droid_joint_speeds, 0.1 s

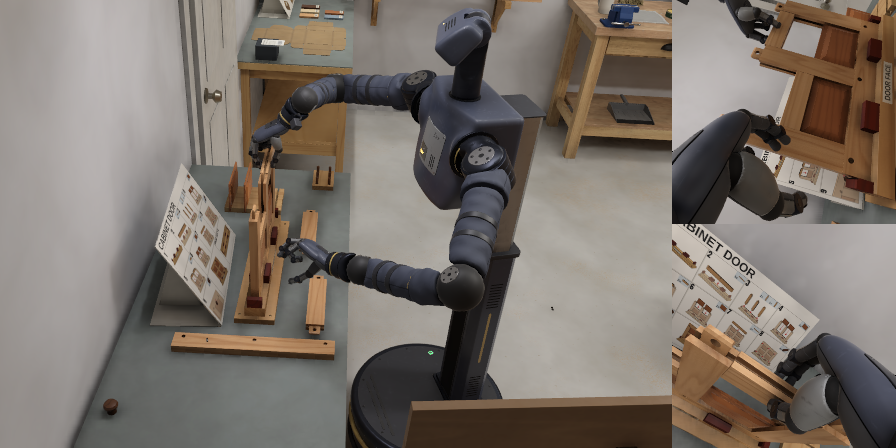R joints 63 54 -58 123 45 -94 70, 519 -235 315, 1 0 -100, 97 -23 1, 17, tips 16 29 124, 24 61 126, 6 61 125, -10 43 56, -22 42 51. L joints 60 58 -100 116 -60 -23 87, 513 104 200, 74 -24 -63, -16 84 -51, 59, tips 15 -10 124, 24 -83 125, 7 -84 126, -10 -40 66, -21 -39 60. Torso joints 790. Base. Camera 759 1440 1268, -22 -80 -56, -97 23 5

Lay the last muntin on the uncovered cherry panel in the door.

[-0.28, 0.00, -0.14, -0.03, -0.32, 0.24, 0.09, 0.98, 0.000, 0.000, 0.000, 0.000, 0.000, 0.000, 0.000, 0.000, 0.000, 0.000, 0.000, 0.000, 0.000, 0.000, 0.000, -0.01, 0.01, 0.01, -0.01, -0.02, 0.01, 0.02, 0.39, 0.000, 0.000, 0.000, 0.000, 0.000, 0.000, 0.000, 0.000, 0.000, 0.000, 0.000, 0.000, 0.000, 0.000, 0.000, 0.000, 0.000, 0.000, 0.00]
